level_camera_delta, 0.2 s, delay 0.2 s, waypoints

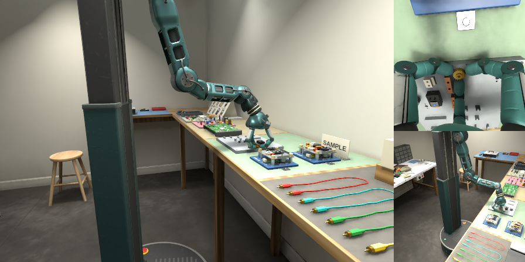R 255 280 954, -1 100 0, -94 -1 34, 23, tips 0 -20 136, 17 10 136, -17 10 136. Base. Camera 277, 0 20 98, 100 2 0

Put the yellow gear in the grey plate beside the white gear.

R500501500500500498489t500505500i496498500m505498500 B500500500
